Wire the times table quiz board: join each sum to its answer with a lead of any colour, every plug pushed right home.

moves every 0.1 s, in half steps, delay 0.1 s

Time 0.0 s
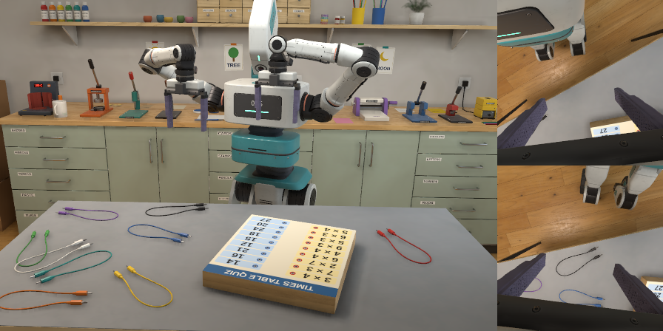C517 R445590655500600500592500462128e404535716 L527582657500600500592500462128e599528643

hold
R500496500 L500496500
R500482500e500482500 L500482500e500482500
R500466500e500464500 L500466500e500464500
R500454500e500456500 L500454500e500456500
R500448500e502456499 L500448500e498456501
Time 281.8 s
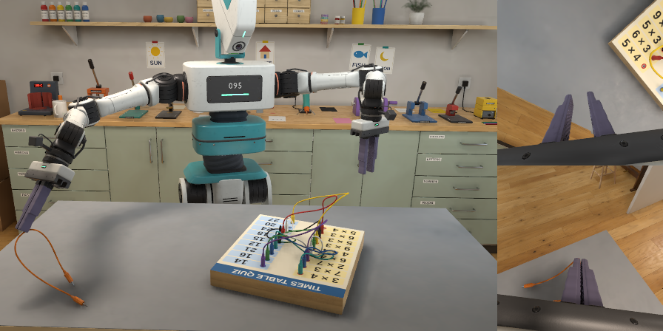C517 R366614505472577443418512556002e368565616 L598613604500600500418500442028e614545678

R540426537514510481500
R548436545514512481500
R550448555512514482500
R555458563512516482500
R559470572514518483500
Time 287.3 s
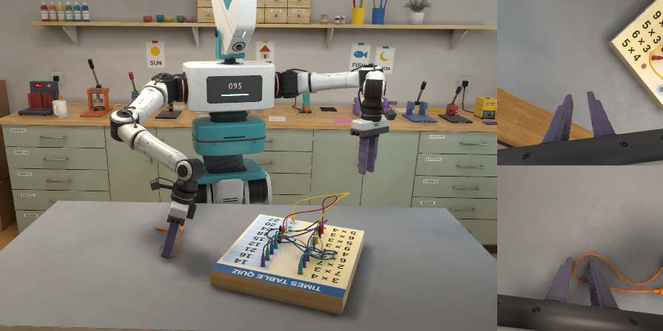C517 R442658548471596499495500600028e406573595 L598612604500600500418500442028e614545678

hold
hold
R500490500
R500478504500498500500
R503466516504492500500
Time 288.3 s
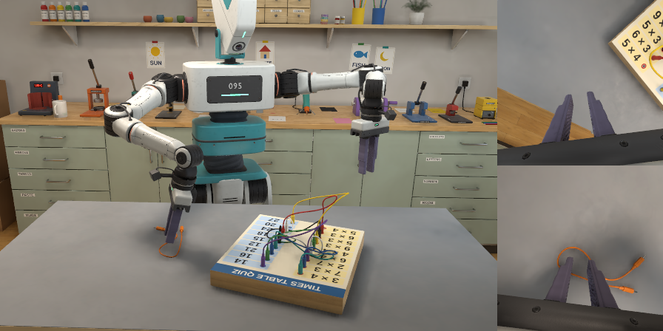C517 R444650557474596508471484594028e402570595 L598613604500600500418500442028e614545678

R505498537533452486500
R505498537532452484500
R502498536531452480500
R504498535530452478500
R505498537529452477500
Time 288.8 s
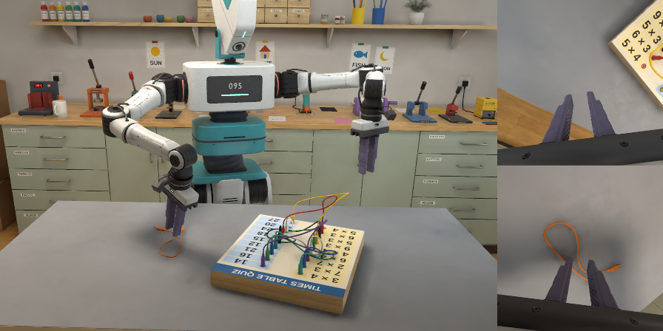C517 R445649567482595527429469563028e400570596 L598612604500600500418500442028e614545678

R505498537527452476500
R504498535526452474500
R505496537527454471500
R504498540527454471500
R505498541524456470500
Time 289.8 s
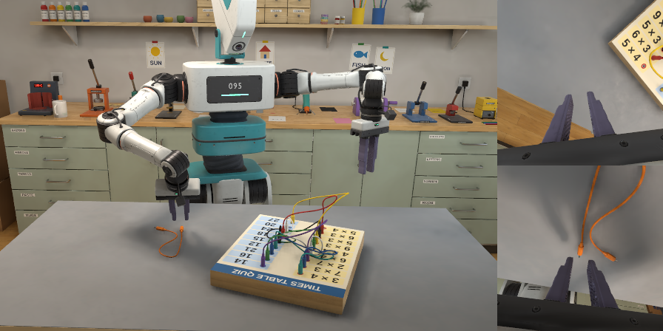C517 R448647589494584554401500489028e395575599 L598612604500600500418500442028e614545678

hold
hold
hold
hold
R500524500500500500496
R498548501
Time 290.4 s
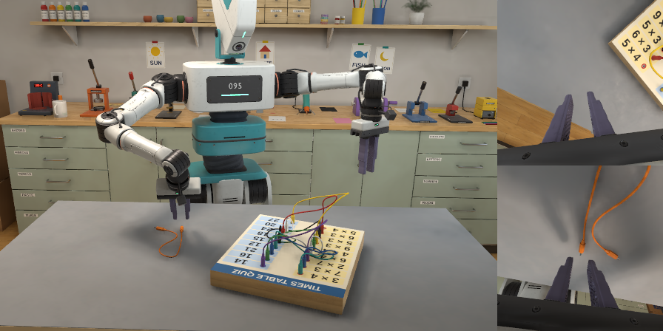C517 R448648590494584554401500490028e394576600 L598612604500600500418500442028e614545678

R498546501
R497534499
R500524500
R500520500
R500512500
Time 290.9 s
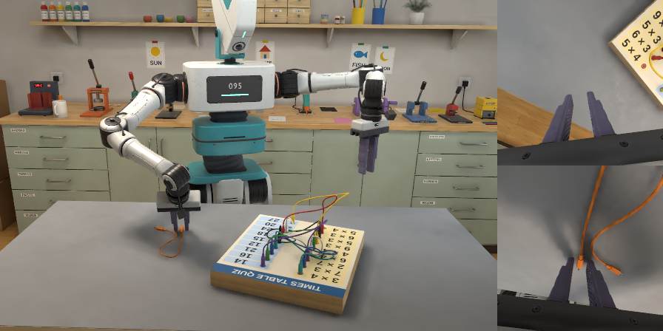C517 R448658590494584554401500489024e396580600 L598612604500600500418500442028e614545678

hold
R500504500500500500477
hold
hold
hold
hold
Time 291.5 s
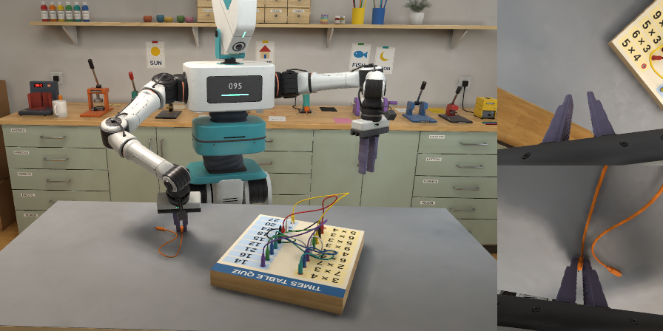C517 R448658590494584555401500489011e397580600 L598613604500600500418500442028e614545678

hold
R506490499497498497500
R516472497494496492500
R534450494489492481500
R551440491483486470500
R567446489477482462500
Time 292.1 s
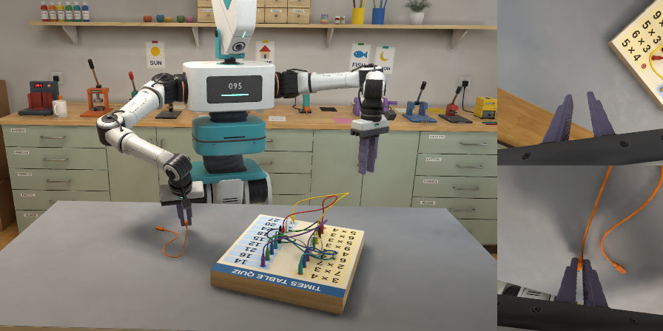C517 R455649589503589546402512482011e393577601 L598612604500600500418500442028e614545678

R580456488473478457500
R588462486468476457500
R591466485465476459500
R594468486465478459500
R596468485464478461500
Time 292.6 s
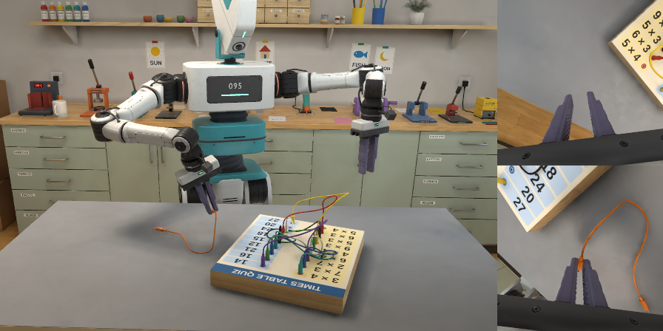C517 R479638585531593521420538453011e390576602 L598612604500600500418500442028e614545678

R594468486460478463500
R594468486458478464500
R593472484457478466500e513512499
R594474481456478469500e518512497
R596476481452480470500
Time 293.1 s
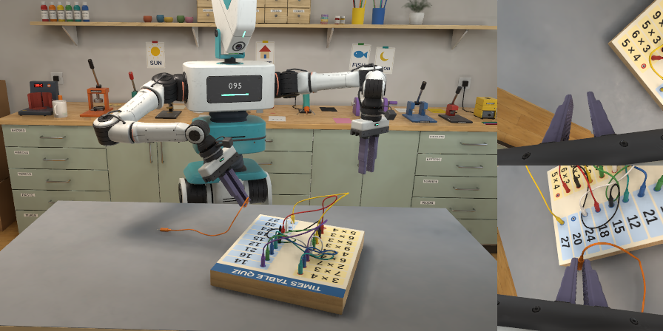C517 R505630580558581496446534423011e393579601 L598612604500600500418500442028e614545678

R593480479451482471500
R590490477451484473500
R585502474452486475500
R569524477461490480500
R551542482470494485500
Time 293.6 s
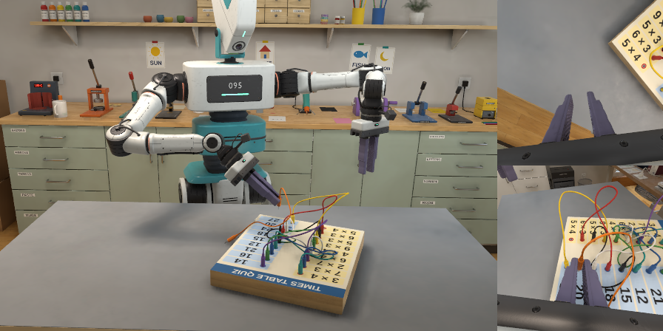C517 R528628575576561476463509407011e401587601 L598613604500600500418500442028e614545678

R532544488481498491500
R517536493
R505520496
hold
R500502500
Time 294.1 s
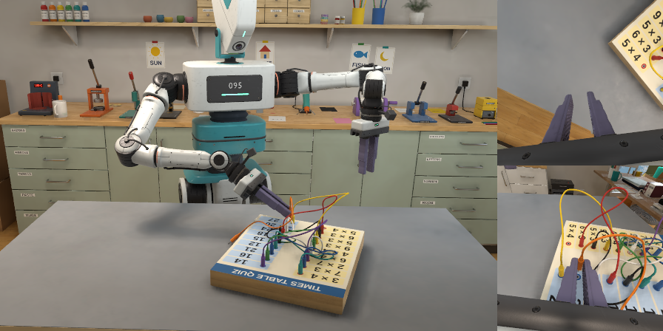C517 R534636572579553471465500406011e406596605 L598612604500600500418500442028e614545678

hold
R500502500
R497506499
R498510501
R500514500
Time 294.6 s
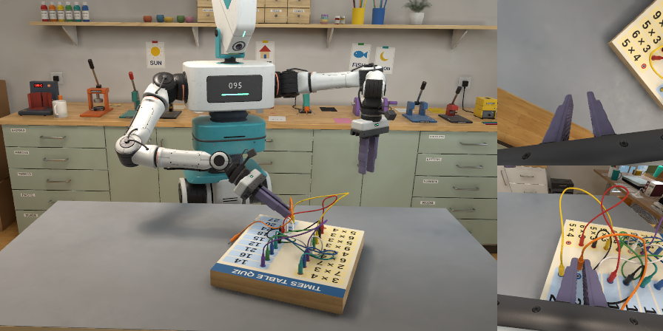C517 R534637572579553471465500406011e406596605 L598612604500600500418500442028e614545678

R500516500e502500499
R499518498
R499520498
R501518502 L500500500
R500514500
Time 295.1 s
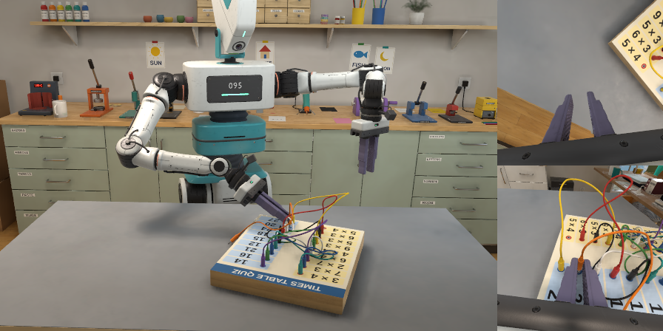C517 R534642572579553471465500406011e407597606 L598612604500600500418500442028e614545678

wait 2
R498510501
hold
R498512501
R498520501
R496530502
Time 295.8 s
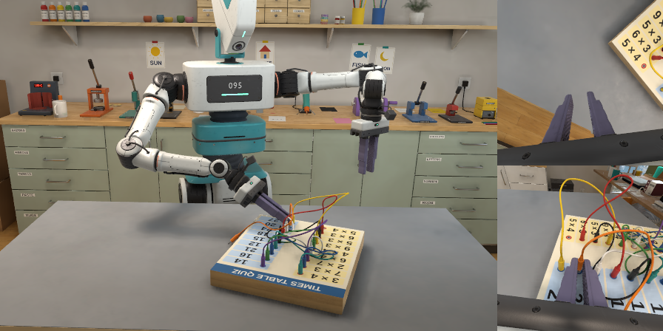C517 R534642572580552470465500406011e407599607 L598612605500600500418500442028e614545678

R496534502
R493542503
R493542503
R493542503504500509500
hold
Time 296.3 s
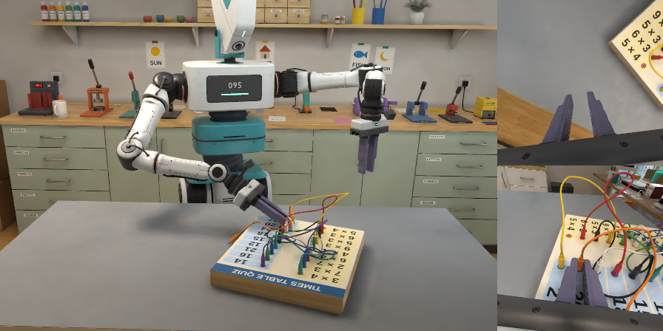C517 R534645572581550470465500406011e407601608 L598612605500600500418500442028e614545678

hold
R494524502
R496516502
R498506501
R498498501
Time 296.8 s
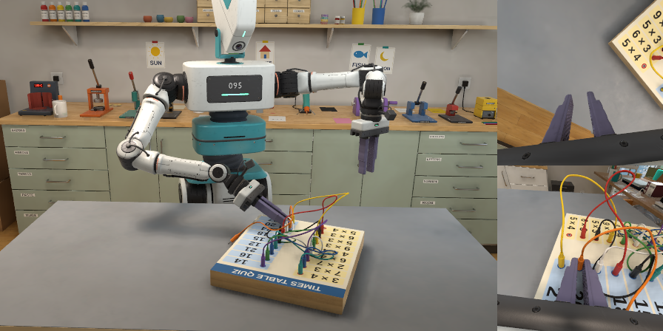C517 R534645572581551470466500406011e407600608 L598613605500600500418500442028e614545678

hold
R500496500
hold
hold
R498496501500500500510
hold
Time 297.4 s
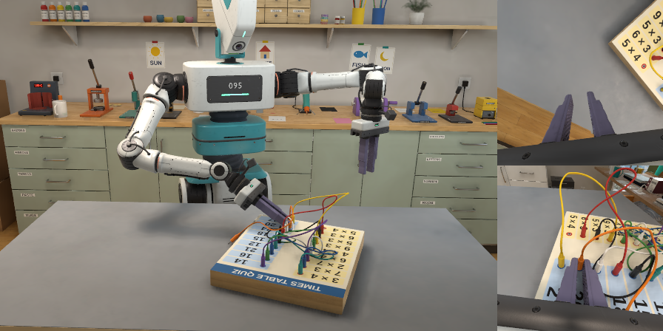C517 R534645572579553471465500406011e407599607 L598613604500600500418500442028e614545678

hold
hold
hold
hold
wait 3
R494494502
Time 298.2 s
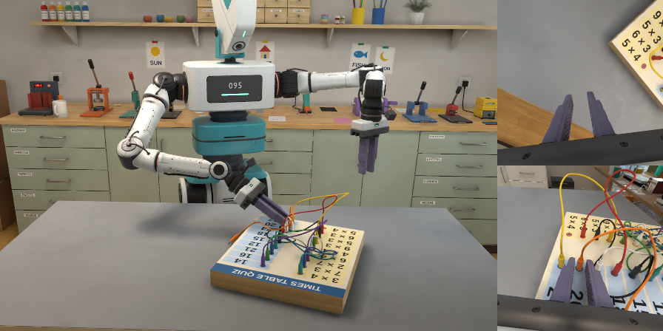C517 R534644572579553471465500406021e407599607 L598613604500600500418500442028e614545678

R485486504
R471472508
R463458509501500502503e462470492
R460442508500496511500
R459432505498492520500
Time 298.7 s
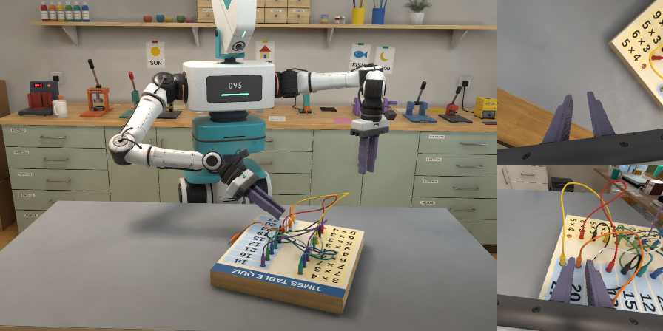C517 R526634574578556471466499406022e399592605 L598613604500600500418500442028e614545678

R460426498497488534500
R460428493498482546500
R458450494501478552500
R455478496501474554500
R447514494503472553500
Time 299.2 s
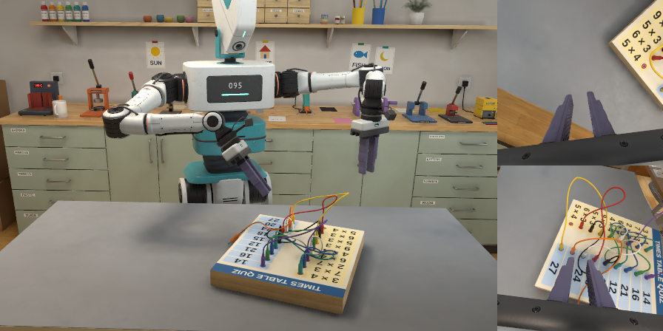C517 R514619573553583482486488402024e404567594 L598613604500600500418500442028e614545678

R443542490507472551500
R441562488508472549500
R441566488509472546500
R441566490509476537500
R446560491507482527500
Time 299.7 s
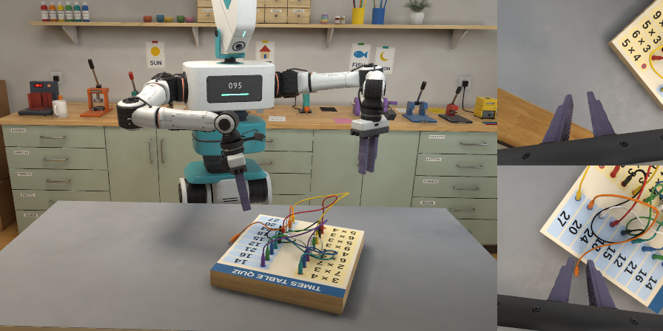C517 R498635571515599499516496401024e415564592 L598613604500600500418500442028e614545678

R458544494504490515500
R476526495501496506500
R488514498
hold
hold
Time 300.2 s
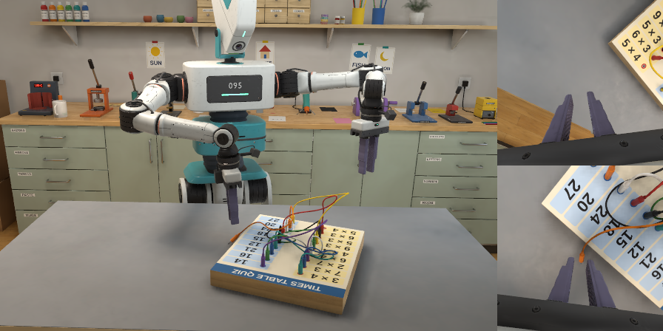C517 R491642570508600501521500402024e415566592 L598613604500600500418500442028e614545678

hold
hold
hold
R501498497
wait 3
R504514498502494499500
R507528497503490497500
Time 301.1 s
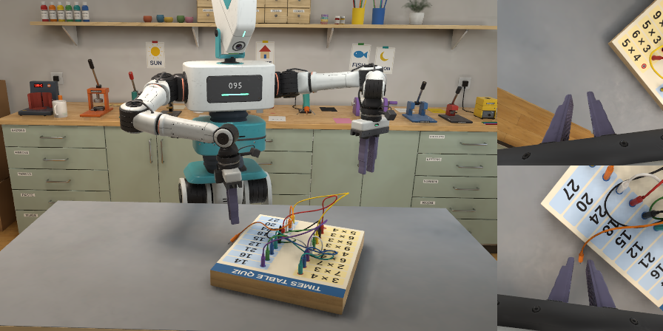C517 R491641570508600501521500402024e415566592 L598613604500600500418500442028e614545678

R506536498501492497500
R502538499499496498500
R502536499
R500534500
R500528500
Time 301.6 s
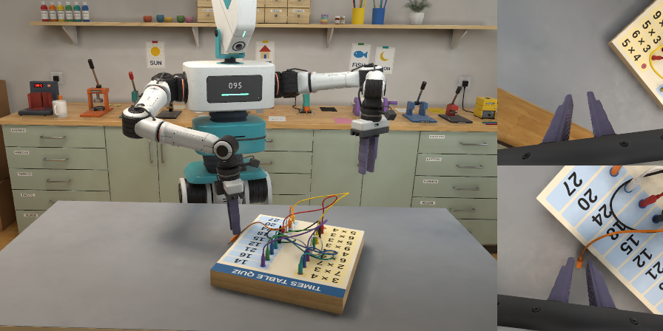C517 R493651569510599503527500404024e417572593 L598613604500600500418500442028e614545678

R500520500
R500510500
hold
hold
R500500500500500500477
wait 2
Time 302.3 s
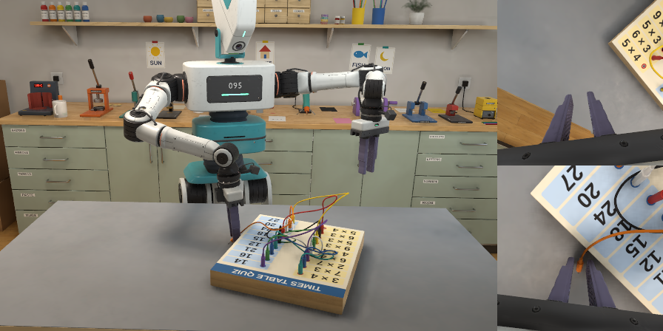C517 R493655569510599503527500404024e417573593 L598613604500600500418500442028e614545678

hold
hold
hold
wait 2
R500490500
R498478501
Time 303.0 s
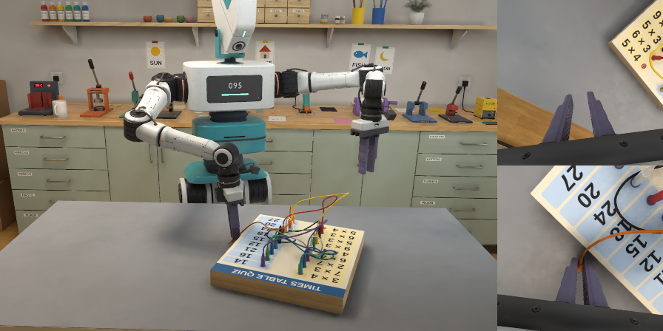C517 R493655569510599503527500404011e417573593 L598613604500600500418500442028e614545678

R496462502
R496450502501500497500
R501438502502504488500
R509432505501508476500
R519428505501514461500
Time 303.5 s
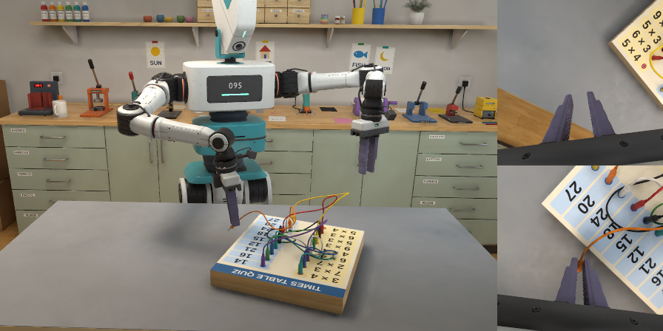C517 R493640570519598502524497403011e409567593 L598613604500600500418500442028e614545678

R531428506503518451500
R543434508504520444500
R554442509505520441500e438524529
R564450512508518442500e455530526
R573456512510516443500
